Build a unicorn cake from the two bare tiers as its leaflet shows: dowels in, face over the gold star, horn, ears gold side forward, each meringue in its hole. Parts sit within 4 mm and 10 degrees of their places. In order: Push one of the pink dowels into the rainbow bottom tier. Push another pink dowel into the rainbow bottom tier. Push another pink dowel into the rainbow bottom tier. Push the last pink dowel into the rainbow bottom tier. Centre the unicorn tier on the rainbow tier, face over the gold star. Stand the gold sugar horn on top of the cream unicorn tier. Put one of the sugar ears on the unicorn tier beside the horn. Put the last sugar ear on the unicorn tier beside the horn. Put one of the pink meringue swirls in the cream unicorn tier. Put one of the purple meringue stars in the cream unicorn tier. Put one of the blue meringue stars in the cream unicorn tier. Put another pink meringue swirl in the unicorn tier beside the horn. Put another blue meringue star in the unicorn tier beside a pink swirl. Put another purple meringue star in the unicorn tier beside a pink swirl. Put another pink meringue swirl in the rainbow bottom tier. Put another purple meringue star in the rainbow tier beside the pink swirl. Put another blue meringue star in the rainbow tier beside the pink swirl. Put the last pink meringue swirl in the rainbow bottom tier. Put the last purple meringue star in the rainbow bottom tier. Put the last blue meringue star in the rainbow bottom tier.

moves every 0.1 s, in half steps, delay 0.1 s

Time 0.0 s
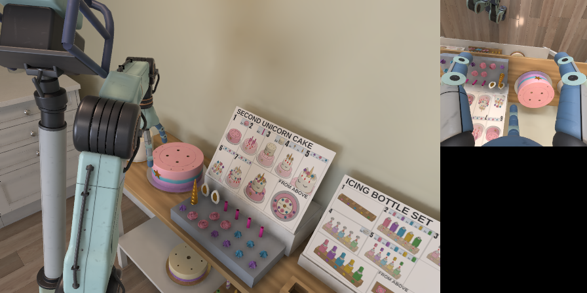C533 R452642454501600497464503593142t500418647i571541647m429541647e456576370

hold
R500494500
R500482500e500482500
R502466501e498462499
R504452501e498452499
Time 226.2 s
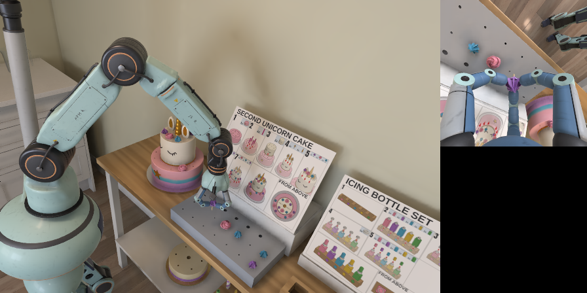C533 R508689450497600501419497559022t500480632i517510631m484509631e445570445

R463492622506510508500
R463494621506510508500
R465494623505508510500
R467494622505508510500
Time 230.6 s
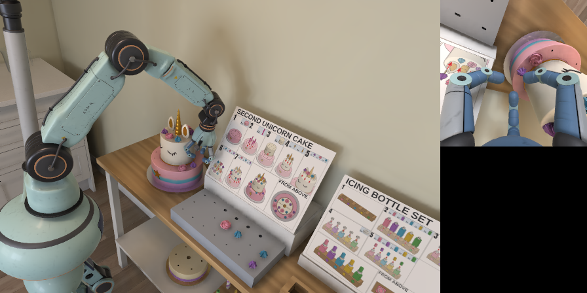C533 R496683503487599510433484573035t500474633i522513633m478513632e441572464

R560530392493512494500
R558532392493512494500
R557532394494514492500
R557532396494514492500
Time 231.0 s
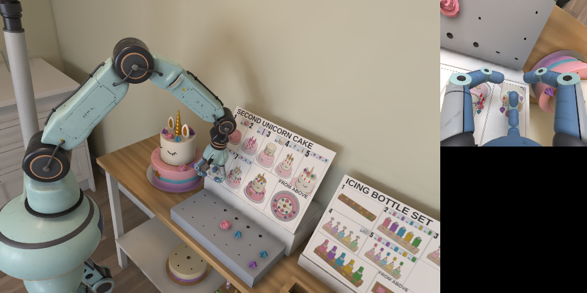C533 R509688480491599508440488579036t500474633i523513633m478513632e448574456

R557534394493512494500
R558534392493512494500
R557534394493514494500
R554532397493514494500
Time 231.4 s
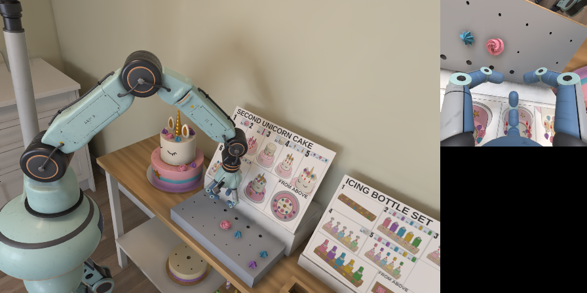C533 R521695457496600505448494585036t500474633i523513633m478513632e456580447

R550532406493512494500
R536532433495508496500
R521532464497504497500
R510522486
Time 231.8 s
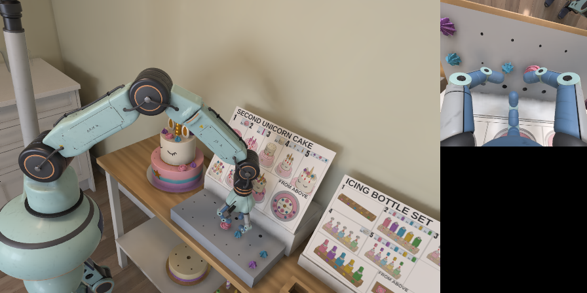C533 R531702437499600501456498590036t500474633i523513633m478513632e463588438

hold
hold
hold
R499520502t500501500
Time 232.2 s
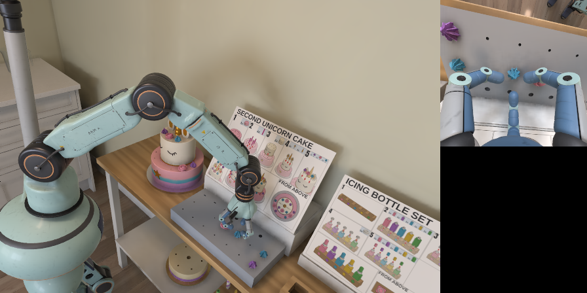C533 R533705435500600500456500590036t500474633i523513633m478513632e464590437

R499540502498500499500t500503499i497498498m503498499
R499546502t500502500i498499500m502499500
R500538500t500502499i497498499m502499499
R500522500t500499501i501500501m499500501
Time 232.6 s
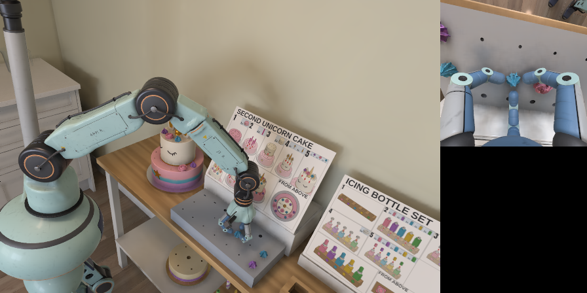C533 R533712435500600500456500590032t500476632i521512632m480512632e466594438

Rt500501499i498499499m502499499
Rt500502499i497498499m504498499
Ri496498499
Rt500502500m503498499
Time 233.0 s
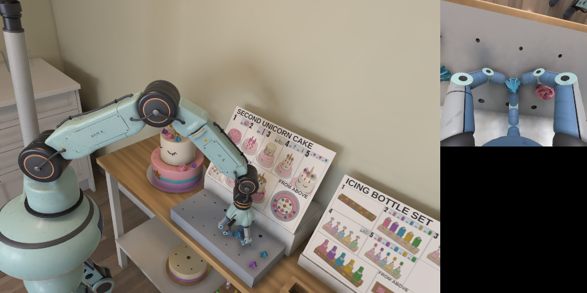C533 R533714436500600500456501590028t500477631i519511631m481511631e467595438

Rt500502500
Rt500502500i498499500m502499500
Rt500502500
Rt500502500i498498499m503499499
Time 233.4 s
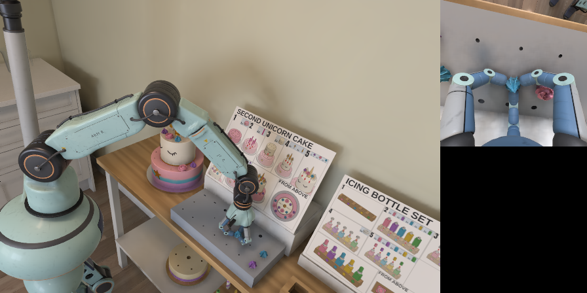C533 R533714435500600500456501590023t500479631i517510631m483510631e467595438

R500498500t500503500i497498499m503498499
R500478500
R500450500
R500416500
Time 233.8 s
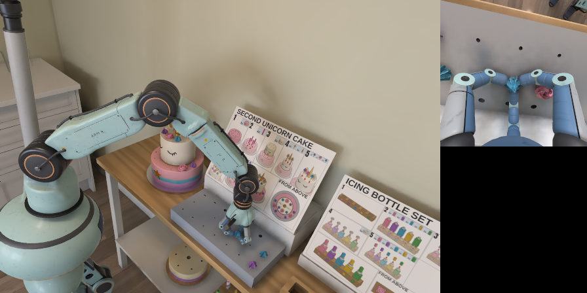C533 R533713436500600500456501590022t500480632i517510631m484509631e467594438

R495398505502502501500
R474396526502508501500
R451404548504512501500
R428434571506518502500
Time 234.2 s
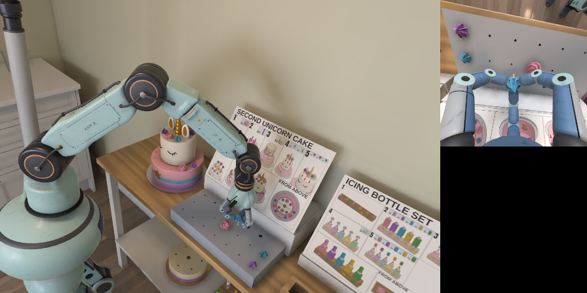C533 R530692438501600500459500591022t500480632i517510631m484509631e458582439

R413468585508522502500
R407490592508524502500
R404500595508524502500
R404504595510524503500
